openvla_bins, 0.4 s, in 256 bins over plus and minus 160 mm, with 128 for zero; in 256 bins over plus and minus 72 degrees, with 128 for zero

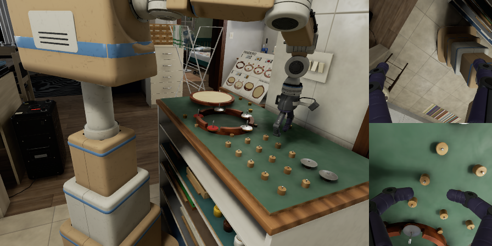R 338 39 785, -4 91 41, -68 27 -68, 45, tips 0 -31 130, 0 30 130. L -466 -443 1103, -3 92 40, 88 21 -42, 126, tips 0 75 146, 0 -74 147. Base. Camera 1290, 3 -92 -40

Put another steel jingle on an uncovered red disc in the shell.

160 161 69 127 131 129 91 128 128 128 128 128 128 128 128 128 128 128 128 255 128 128 128 128 128 128 128 128 128
